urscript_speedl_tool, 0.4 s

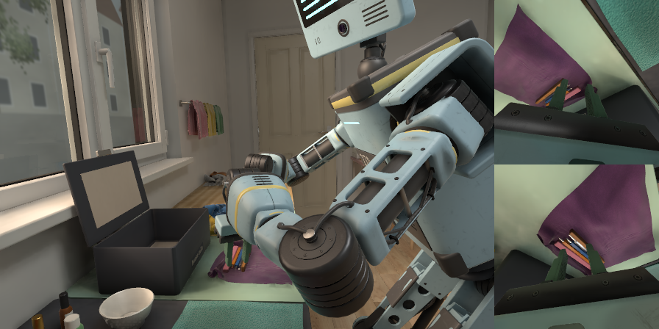R -13 329 856, -20 96 -20, 80 4 -60, 36. L -43 330 695, -14 95 26, -92 -3 -40, 33. Base. Camera 389, -1 14 99, 100 5 0

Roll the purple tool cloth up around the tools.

speedl(in_tool([0.043, -0.120, -0.013, 0.11, -0.24, 0.46]), a=5) # right
rq_move(178) # right
speedl(in_tool([-0.049, 0.082, 0.015, -0.10, -0.23, -0.42]), a=5) # left
rq_move(178) # left
set_base([0.000, 0.000, 0.000])
